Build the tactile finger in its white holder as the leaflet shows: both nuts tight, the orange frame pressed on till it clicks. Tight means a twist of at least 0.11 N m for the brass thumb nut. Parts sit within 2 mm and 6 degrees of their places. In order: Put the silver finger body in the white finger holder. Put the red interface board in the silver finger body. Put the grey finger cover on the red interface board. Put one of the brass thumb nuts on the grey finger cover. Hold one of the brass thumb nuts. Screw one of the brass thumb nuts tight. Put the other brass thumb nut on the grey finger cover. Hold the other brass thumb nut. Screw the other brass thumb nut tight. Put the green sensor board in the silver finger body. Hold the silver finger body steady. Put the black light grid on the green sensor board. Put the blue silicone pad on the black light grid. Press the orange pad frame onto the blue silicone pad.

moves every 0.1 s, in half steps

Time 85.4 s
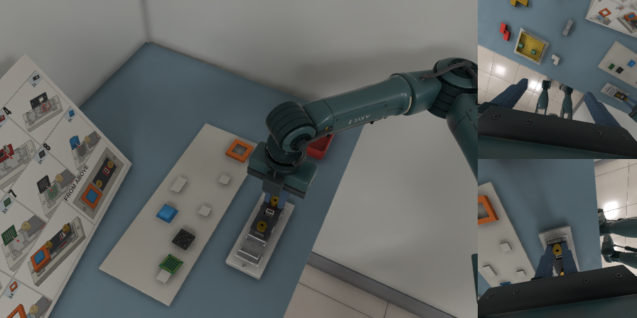C553 R523674353500600500589500454017e594620379 L469606250500600500522500598110e515564192

R500500500500568500500
R500498500500526500500
hold
hold
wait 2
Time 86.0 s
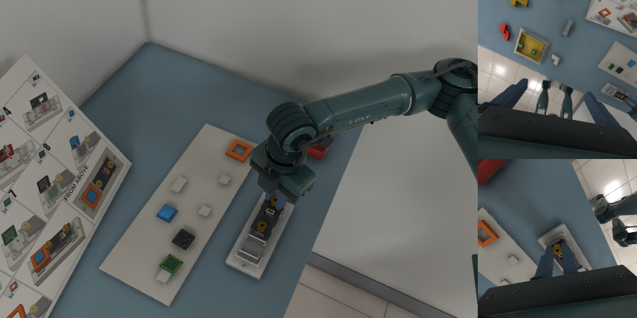C553 R523673353500600501570500429017e594620379 L469606250500600500522500598110e515564192

R500500500500486500510
R500500500500468500508
R500502500500434500500
R500502500500404500500
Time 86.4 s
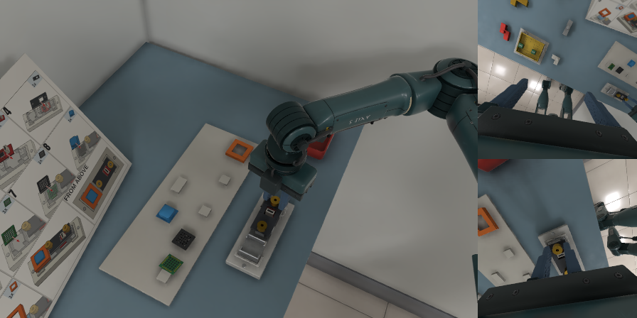C553 R523673353500600501586500448025e594620379 L469606250500600500522500598110e515564192

R500500500500390500500
R500500500500388500500
R500500500500386500500
R500500500500386500500e501492502
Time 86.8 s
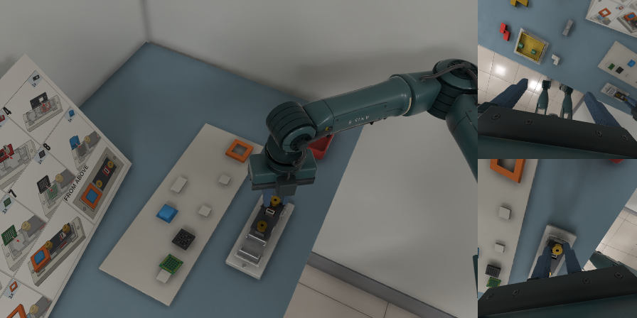C553 R523674353500600500596500527025e594620379 L469606250500600500522500598110e515564192

R500500500500386500500
R500500500500388500500
R500502500500386500500
R500500500498386501500
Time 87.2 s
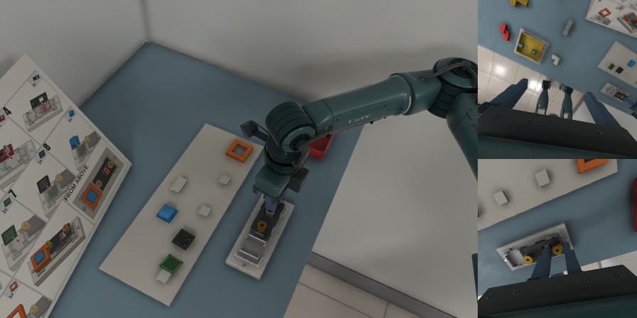C553 R523674353500600500546500589025e594620379 L469606250500600500522500598110e515564192

R500500500498386501500
R500500500501388502500
R500500500501388502500
R500500500500386500500
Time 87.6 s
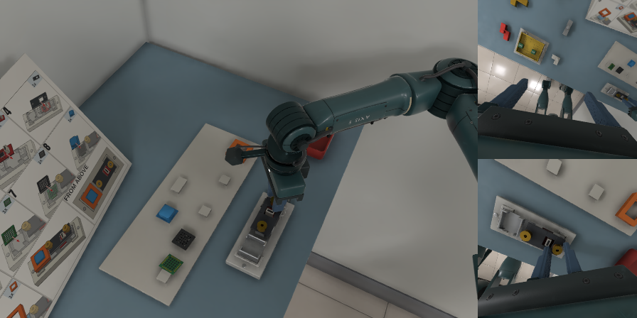C553 R523674353500600500466500594025e594620379 L469606250500600500522500598110e515564192

R500500500500386500500
R500500500500386500500
R500500500500386500500e498492501
R500500500500388500500
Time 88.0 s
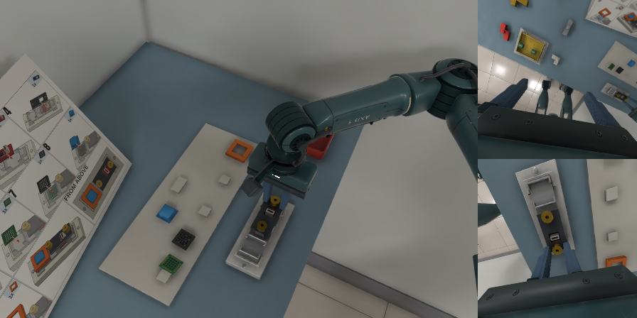C553 R523674353500600500407500537025e594620379 L469606250500600500522500598110e515564192

R500498500498388501500
R500500500500388500500
R500500500500388500500
R500500500500388500500
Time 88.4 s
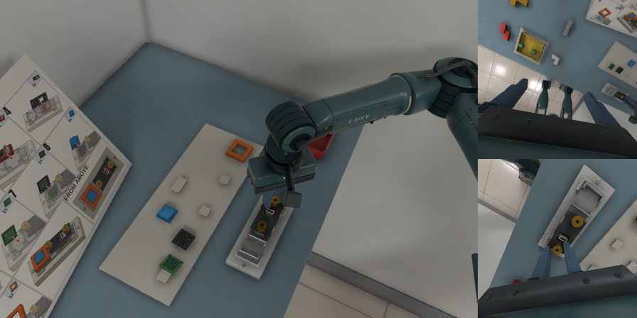C553 R523674353500600500409500458025e594620379 L469606250500600500522500598110e515564192

R500500500500386500500
R500500500500386500500
R500500500498386501500
R500500500498392501500
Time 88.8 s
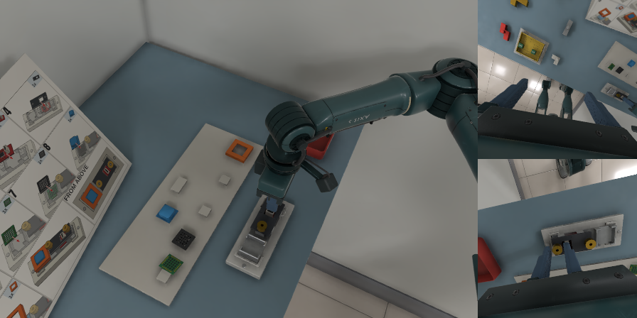C553 R523674353500600500470500405025e594620379 L469606250500600500522500598110e515564192

R500500500501432502500
hold
R500500500500496500500
hold
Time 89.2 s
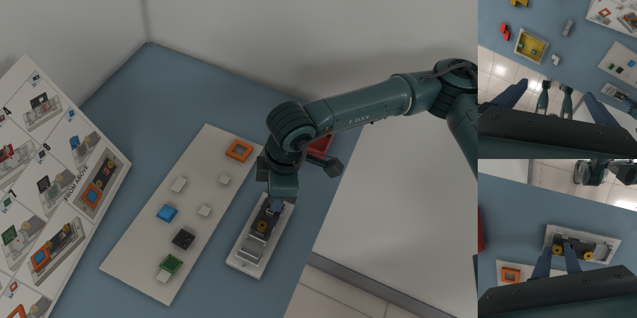C553 R523674353500600500500500400025e594620379 L469606250500600500522500598110e515564192

hold
R500500500500514500475
R500500500500532500500
R500500500500566500500e501492502
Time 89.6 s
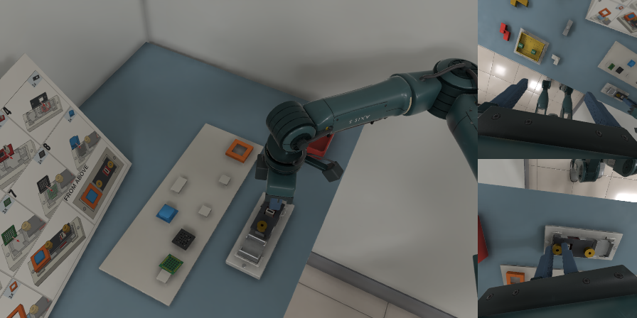C553 R523674353500600500484500401017e594620379 L469606250500600500522500598110e515564192

R500500500500596500500
R500500500500610500500
R500500500499614498500
R500500500499614498500
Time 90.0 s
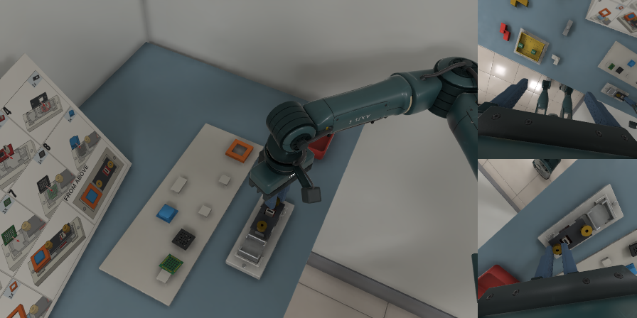C553 R523674353500600500418500443017e594619379 L469606250500600500522500598110e515564192

R500500500499612498500
R500500500500614500500
R500500500500614500500
R500500500500614500500
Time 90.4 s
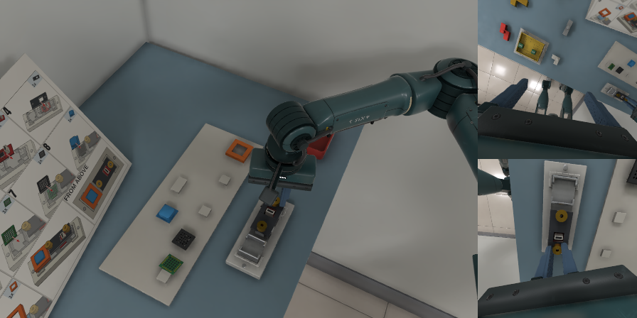C553 R523674353500600500402500522017e594620379 L469606250500600500522500598110e515564192

R500500500499612498500
R500500500499612498500e501494502
R500500500500614500500
R500500500500614500500
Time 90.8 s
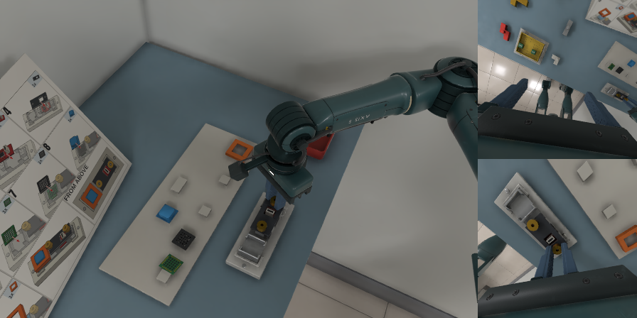C553 R523674353500600500450500586017e594619379 L469606250500600500522500598110e515564192

R500500500500614500500
R500500500499614498500
R500500500499608498500
R500500500500582500500
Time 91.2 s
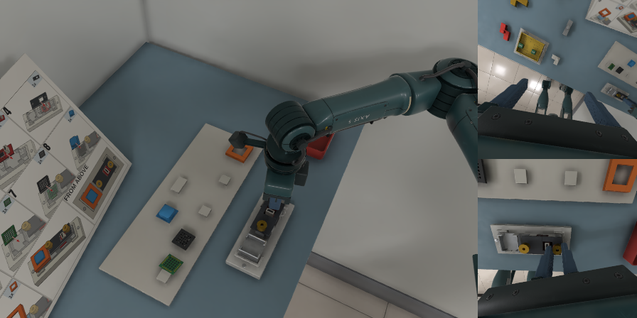C553 R523674353500600500526500597017e594620379 L469606250500600500522500598110e515564192

R500500500500556500500
R500500500500542500500
R500500500500538500500
R499500498500536500500
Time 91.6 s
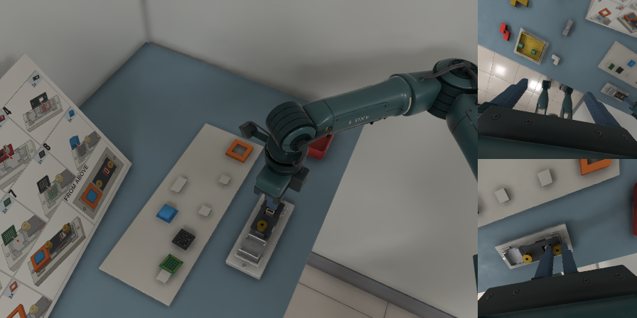C553 R523674353500600500554500584017e594620379 L469606250500600500522500598110e515564192

R500500500500538500500
R500500500500538500500
R500500500498538501500
R500500500498538501500
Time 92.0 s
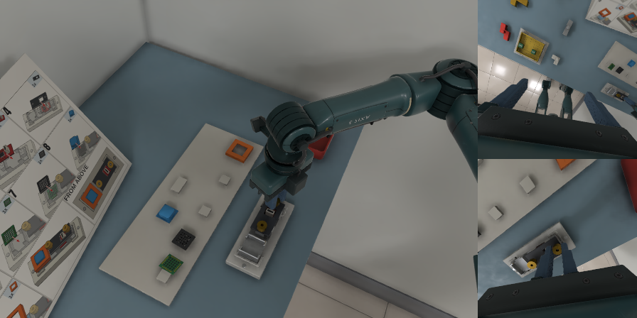C553 R523674353500600500575500566017e594620379 L469606250500600500522500598110e515564192

R500500500500538500500
R500500500500492500500
hold
hold
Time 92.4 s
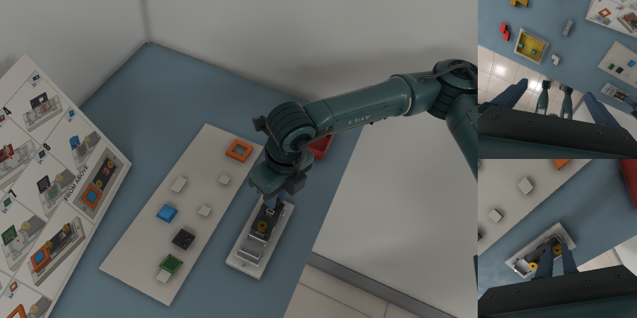C553 R523674353500600500575500566017e594620379 L469606250500600500522500598110e515564192

hold
hold
R500500500500514500500
R500500500500526500500
R500500500500520500500
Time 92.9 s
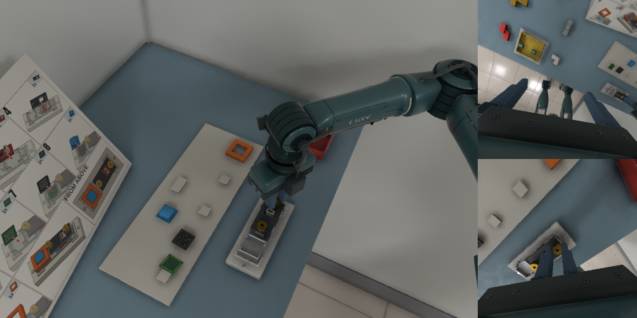C553 R523674353500600500582500558017e594621379 L469606250500600500522500598110e515564192

R500500500500508500500
hold
hold
R500500500500502500510
hold
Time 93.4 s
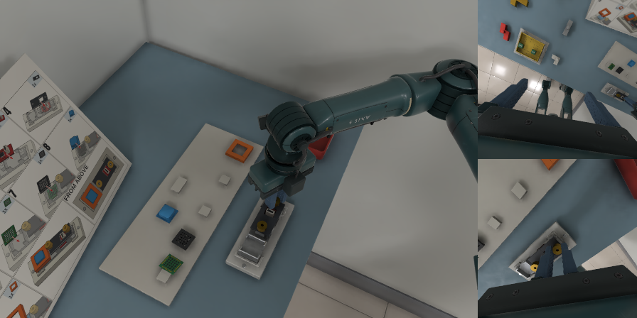C553 R523674353500600500583500556017e594621379 L469606250500600500522500598110e515564192

hold
hold
R500486500
R500462500
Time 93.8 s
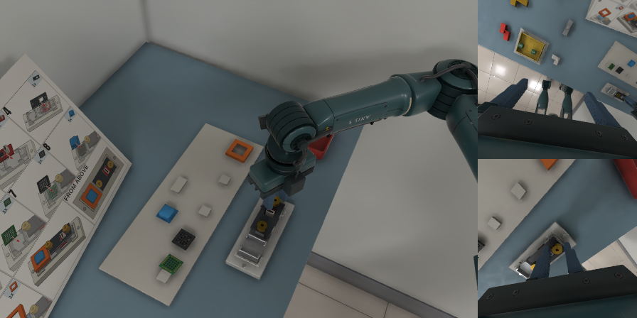C553 R523673353500600500583500556027e594620379 L469606250500600500522500598110e515564192

R492456496501496502500
R480470490505486503500
R465490484508474507517
R452500481513460510500
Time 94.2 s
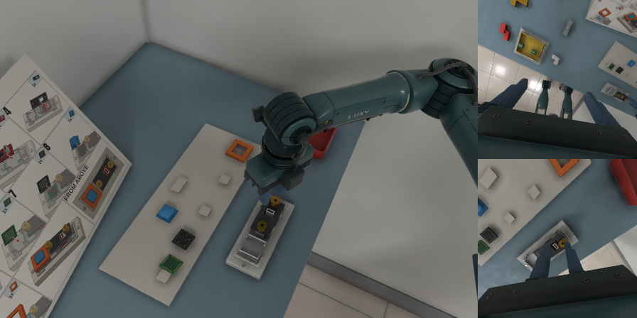C553 R519666351497600503577500564033e590620379 L469606250500600500522500598110e515564192

R446506479515448516500
R445508475515440519500
R443508473514436522500
R441508473514430527500
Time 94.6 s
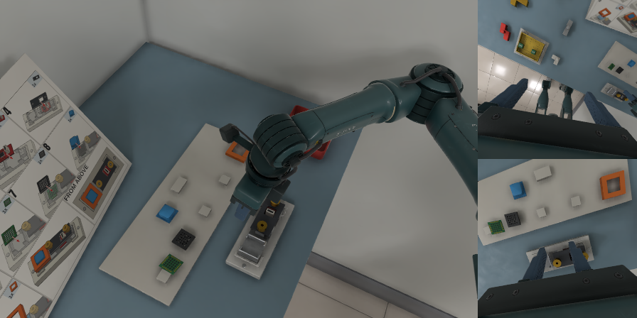C553 R507668346481598509544500590044e584622377 L469606250500600500522500598110e515564192

R441508473509428531500e502502499
R441508470505426532500e508500501
R443508469502428532500
R443508466497426532500
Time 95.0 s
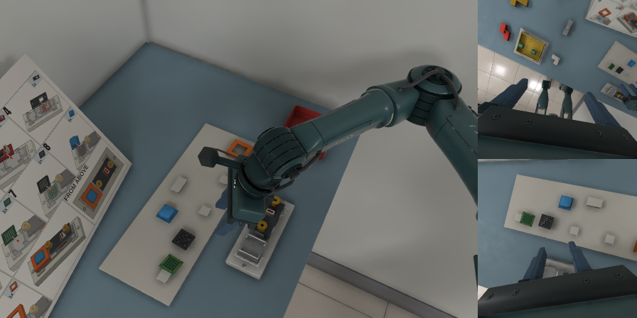C553 R495669339458591497492500600044e584623377 L469606250500600500522500598110e515564192

R444506465492426532500
R447506465489428531500
R449506464487432528500
R450506465484438522500
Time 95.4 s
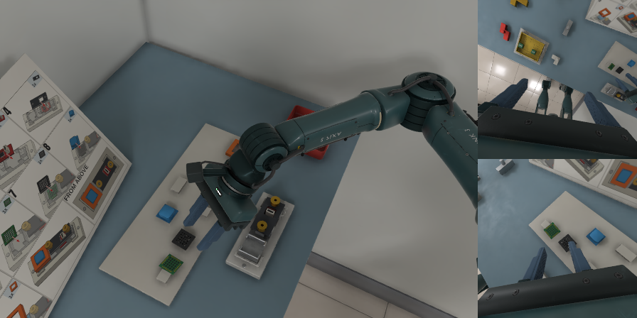C553 R484671331450580465443500582044e583627377 L469606250500600500522500598110e515564192

R454508467485442520500
R462508471484446518500
R476510478487458513500
R485512487492476506500
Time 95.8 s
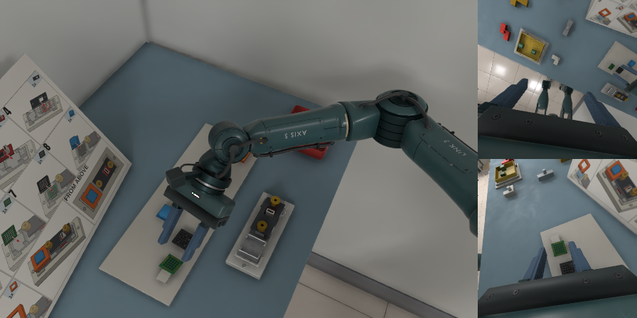C553 R476673325460569439416500555044e573634373 L469606250500600500522500598110e515564192

R491510492497490502500
hold
hold
hold
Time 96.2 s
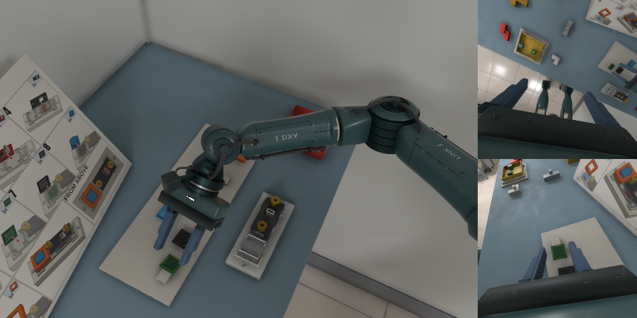C553 R475674323462567436414500551044e571635371 L469606250500600500522500598110e515564192

R502512499501498502500
R501522494503498500500
R498526494
R496522495
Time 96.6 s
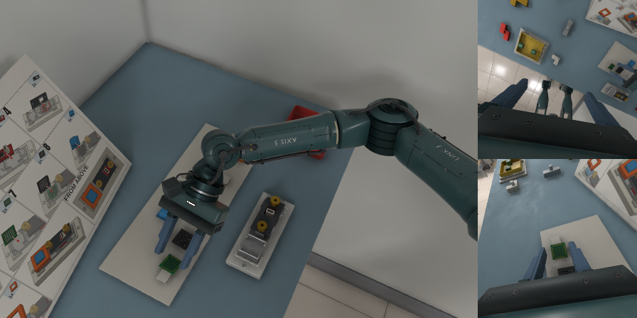C553 R475677323463568437413499550044e570636371 L469606250500600500522500598110e515564192

R498518497
R500510497
R500504500
R500502500
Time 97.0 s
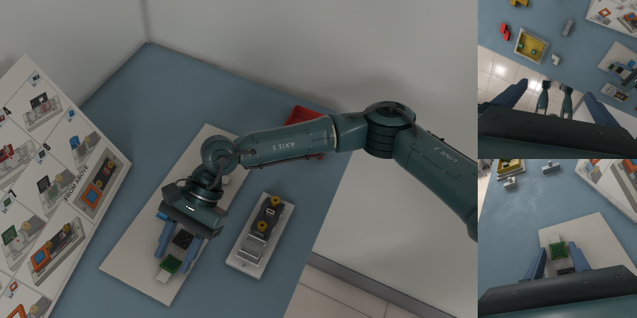C553 R475680322463568437413499550044e570637370 L469606250500600500522500598110e515564192

R500502500500500500484
hold
hold
hold
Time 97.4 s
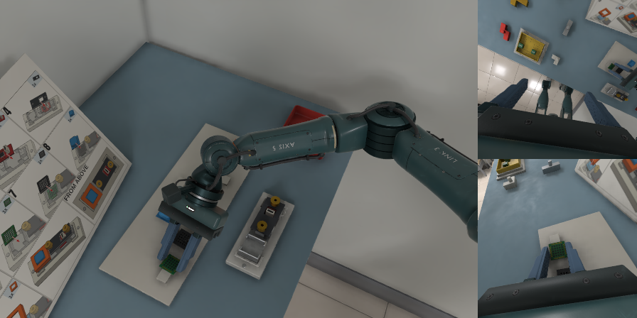C553 R475680322463568437413499550031e570637370 L469606250500600500522500598110e515564192

hold
hold
R500498500500500500495
hold
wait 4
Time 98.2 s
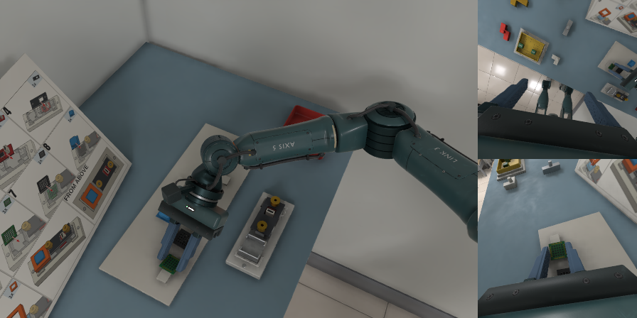C553 R475680322463568437413499550031e570637370 L469606250500600500522500598110e515564192

R500482500
R506464501
R531460507503498498500
R563472512508496494500
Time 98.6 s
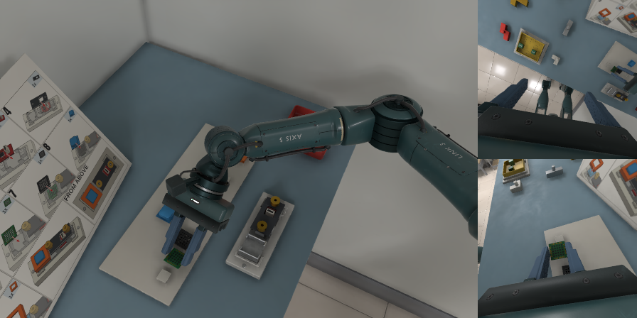C553 R479674323464569438413499549031e572635372 L469606250500600500522500598110e515564192

R589484517514494492500
R607494520517494489500
R613498521516494488500
R608502522516494488500
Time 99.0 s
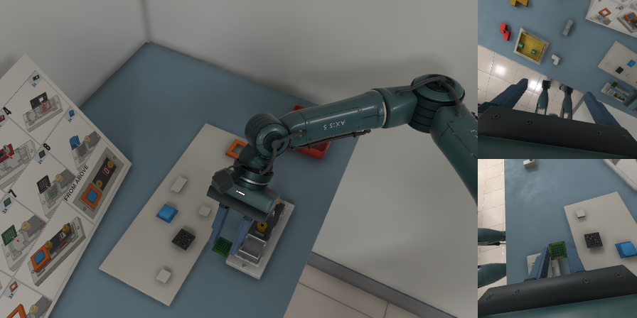C553 R501672328471579446411499546031e588628378 L469606250500600500522500598110e515564192

R584508516513494490500
R560514512509496493500
R532512505505496496500
R511504501502498499500
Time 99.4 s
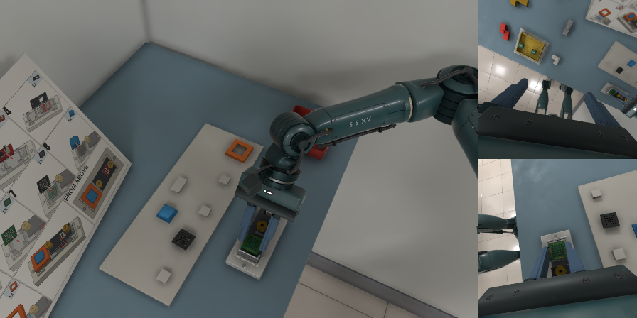C553 R512674330475583450410500544031e598623379 L469606250500600500522500598110e515564192

R500500500
hold
hold
hold
R500504500
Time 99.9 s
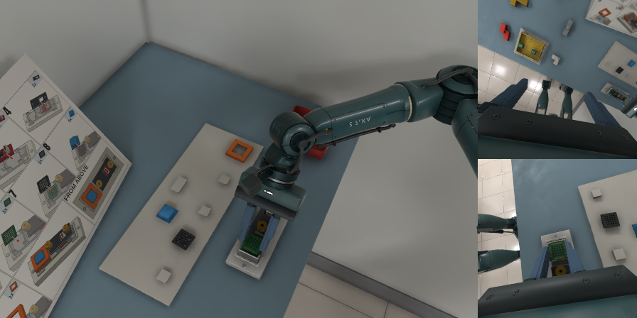C553 R512674330476583450410500544031e598623379 L469606250500600500522500598110e515564192

R502508499
R502512499
R500512500
R500512500
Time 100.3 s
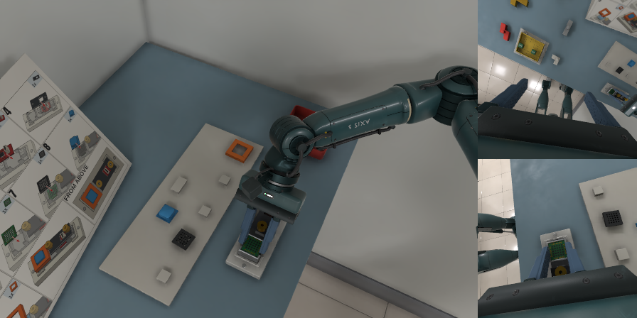C553 R512677330476583450410500544031e598624379 L469606250500600500522500598110e515564192

R500510500
R500508500
R500506500
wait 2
R500500500
hold
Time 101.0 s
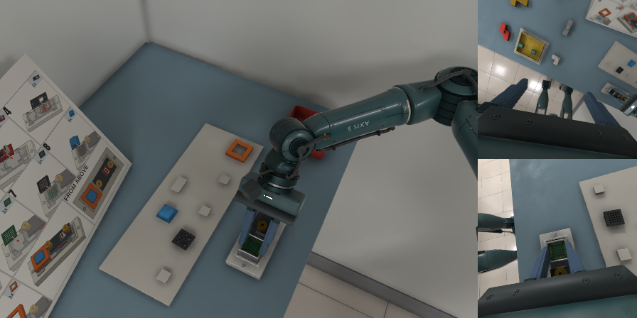C553 R512678330475583450410500544031e598624379 L469606250500600500522500598110e515564192

hold
hold
R500500500500500500511
hold
hold
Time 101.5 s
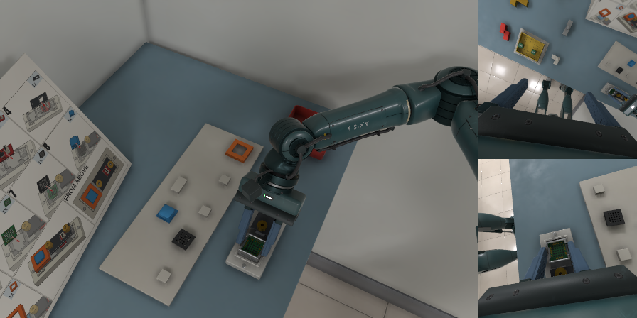C553 R512678330476583450410500544042e598624379 L469606250500600500522500598110e515564192

hold
R500492500
R500470500
R488456501502502499500
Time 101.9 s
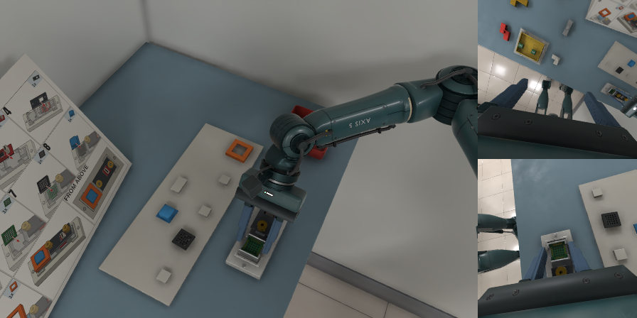C553 R512674330475583450410500544042e598624379 L469606250500600500522500598110e515564192

R461466505503502498500
R431484509508504497503
R409498510511506494500
R403506512514508492500
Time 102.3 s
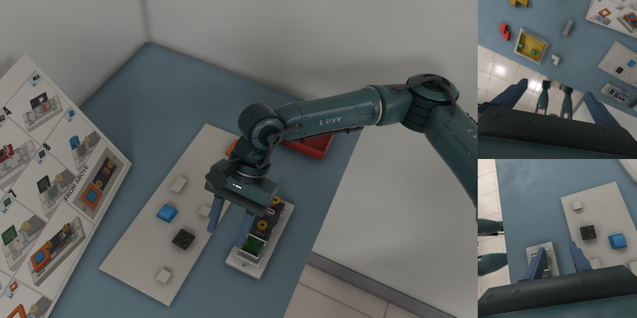C553 R496671332477587456412500547045e585627377 L469606250500600500522500598110e515564192

R403510512514508492500
R413514512513508495500
R433518509512506496500
R461518508508504497500
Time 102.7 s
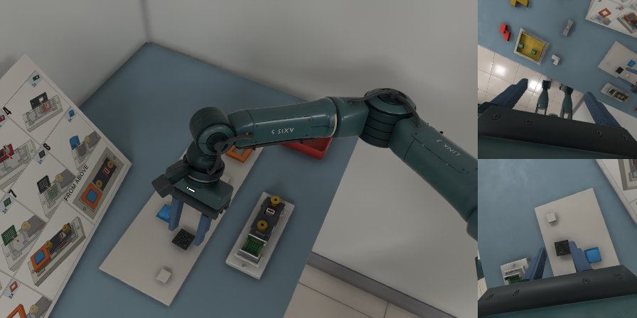C553 R480673334479591464414500551045e566630371 L469606250500600500522500598110e515564192

R484510505
R496504501
R500500500
hold
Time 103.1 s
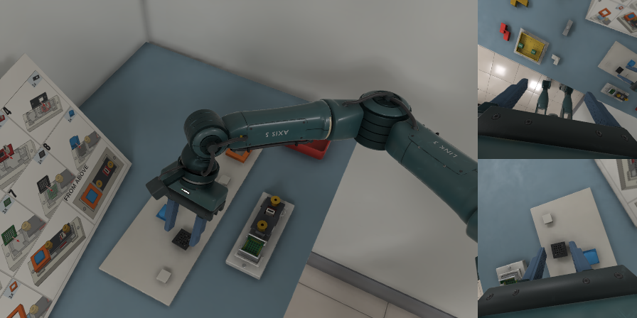C553 R479674334479591465414500551045e564630370 L469606250500600500522500598110e515564192

R500504500
R501512502
R501520502500498500500e500502500
R501522502
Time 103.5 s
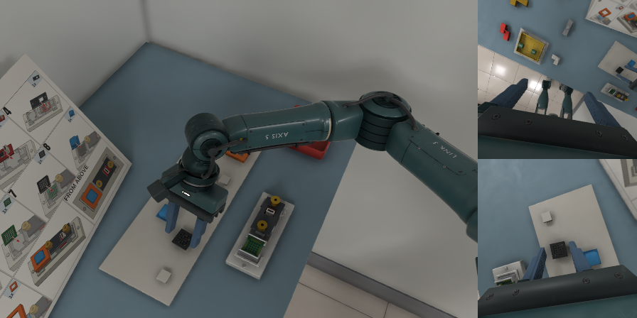C553 R479677334479591465414500551045e565631370 L469606250500600500522500598110e515564192

R500520500
R500514500
R500508500
R500504500
